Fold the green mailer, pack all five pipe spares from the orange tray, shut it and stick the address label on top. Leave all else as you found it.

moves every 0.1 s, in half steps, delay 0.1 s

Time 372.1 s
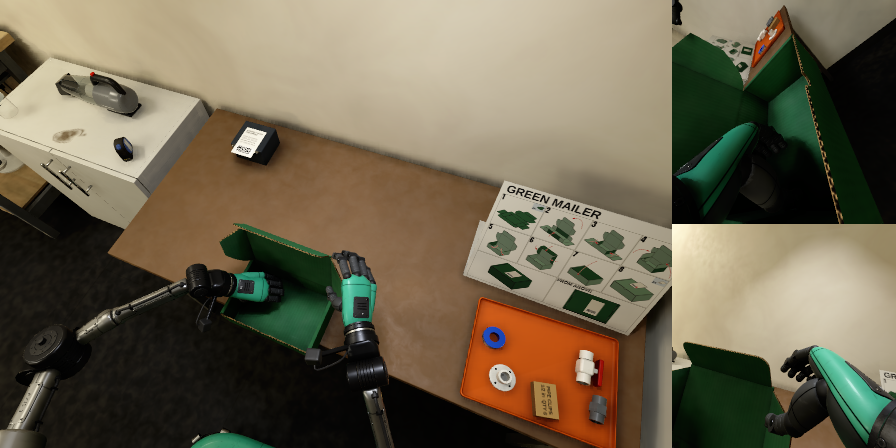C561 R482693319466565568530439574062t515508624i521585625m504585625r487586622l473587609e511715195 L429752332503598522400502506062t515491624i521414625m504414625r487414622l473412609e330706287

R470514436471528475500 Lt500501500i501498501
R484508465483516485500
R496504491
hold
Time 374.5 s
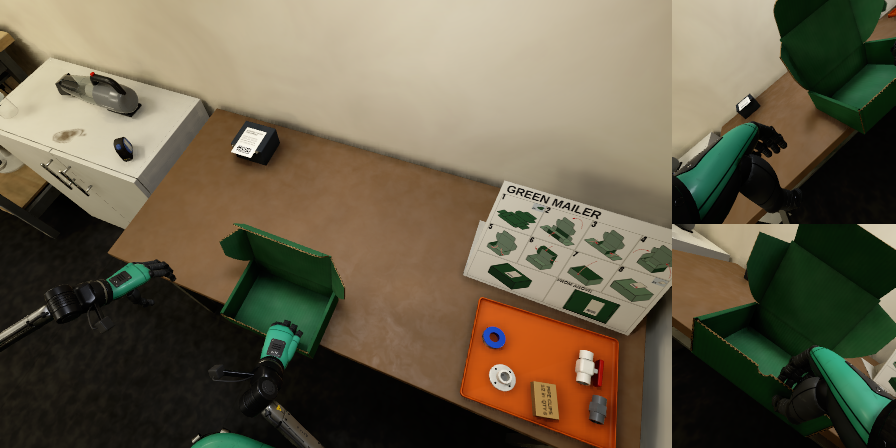C561 R445743299492597522526481595013t515533624i521562625m504559625r487559622l472561609e500727207 L360726329519598508451516414063t515492624i521414625m504414625r487414622l473412609e274687250

R500500500t500504500i500497500m500495500r500494500l500495500 L393502497489450487500
Rt500504500i500496500m500495500r500494500l500495500 L434500496493470492500
Rt500504500m500495500l500495500 L478500498495490498500
Rt500505500i500496500m500496500
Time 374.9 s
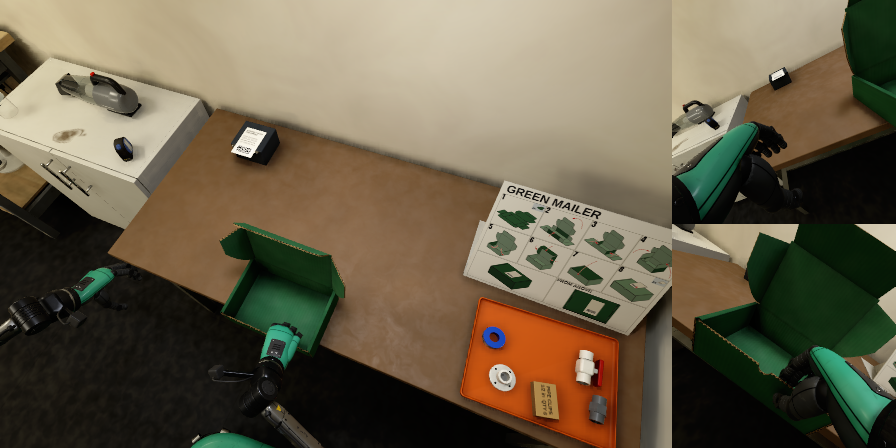C561 R445743299492597522526481595004t515536624i521557625m504553625r487552622l472555609e500727207 L346726328524597507474514404063t515492624i521414625m504414625r487414622l473412609e269682240

Rt500505500i500496500
Rt499500500m500499500 L500500500
R504500505i500496500
R527500530t500510497i500497499m500497498r500497500l500497500
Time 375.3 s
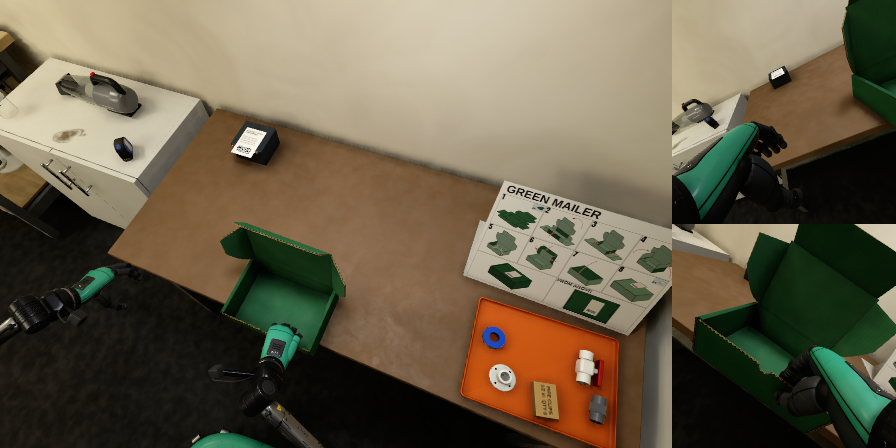C561 R445743300492597522526481595001t515537625i521554625m504552626r487551622l472553609e500727207 L346726329524597507474513404063t515492624i521414625m504414625r487414622l473412609e269682240

R553500558t503526490i499491496m500493497r500496500l500496500
R566500573t505539480i499484492m501490494e506480519
R566500575t506540477i499482491m501488493r502492496l501497499
R566500575t505538478i498480490m501487493r502492496l501498499
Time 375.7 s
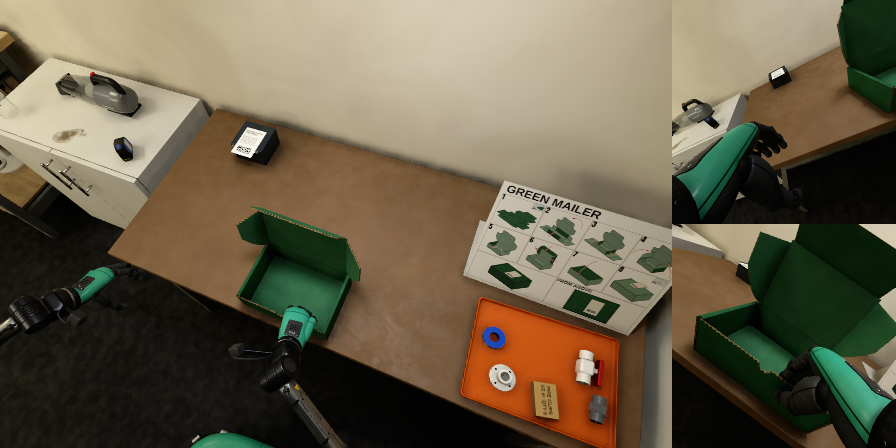C561 R457743314492597521526482595000t516541624i523554625m504551626r487549622l472549609e500724211 L346726329523597507474513404063t515492624i521414625m504414625r487414622l473412609e269682240

R566498575502498499500
R568498574i499479489r501495497
R566498573t503537479
R553498558 L500500500
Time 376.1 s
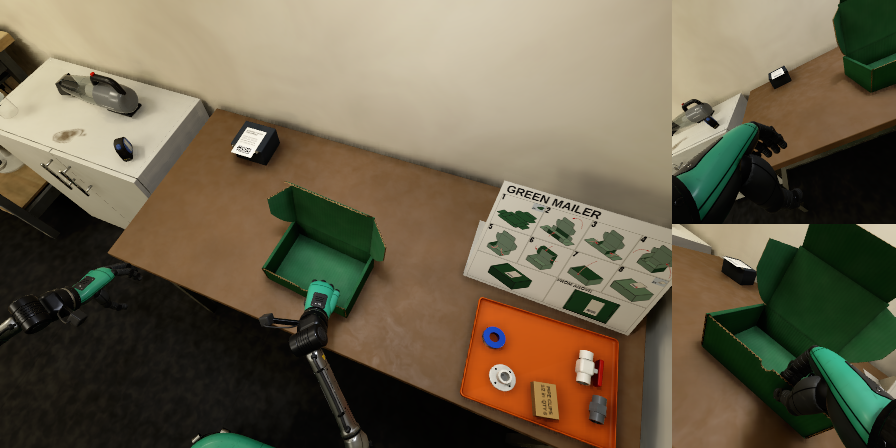C561 R473743331491597521525482595000t517542624i520555625m505551625r488547621l473548608e498721218 L346726329523597507474513404063t515492624i521414625m504414625r487414622l473412609e269682240

R538498541t502529486i500483493m500491495r500497499
R520498522t500510497i500494498m500497499r500499500
R507496508t500499500i500499500m500501500r500502501l500501500
Rt500499500i499500500m500502500r500502500l500502500
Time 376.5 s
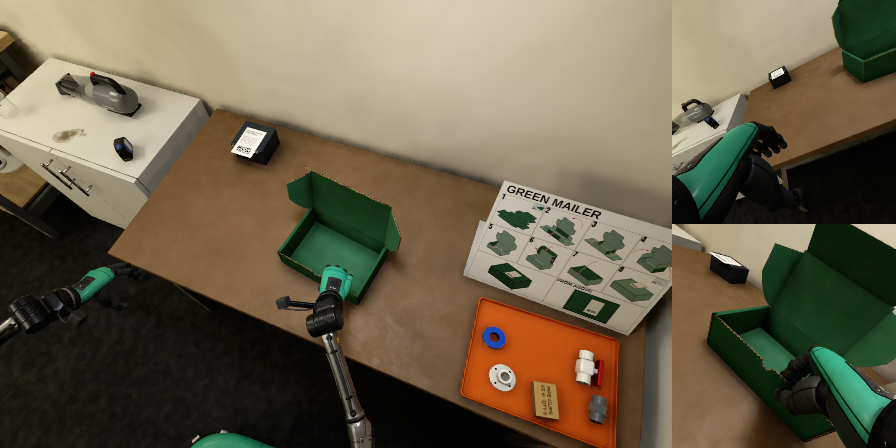C561 R477743335492597521525481595000t517540625i520556626m505552626r488548621l473549608e497720222 L346726329523597507474513404063t515492624i521414625m504414625r487414622l473412609e269682240

R499488498t500499499i500501499r500503500l500503500
R501450497498498501500t500499499i500502499m500502499r500503500l500503500
R504410494499496503500t499495500i500505500m500507500r500508500l500506500e514462514
R509414484500496504500t498488500i500512500m500513500r500513500l499514501
